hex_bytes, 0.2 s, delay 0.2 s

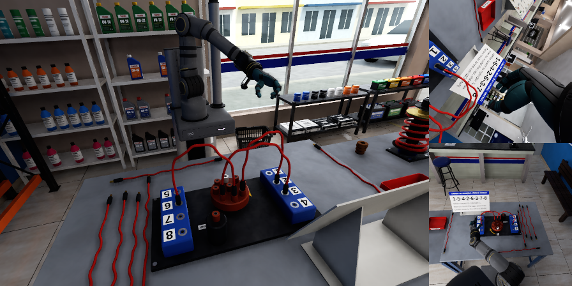R 166 203 690, -25 41 -88, 96 0 -28, 29, tips 13 19 104, 18 60 105, 4 60 105. Base. Camera 531, -2 48 88, 100 5 0

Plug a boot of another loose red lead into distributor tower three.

7FE7F47F6800800800A5C80080080080080080080080080069A6A2801
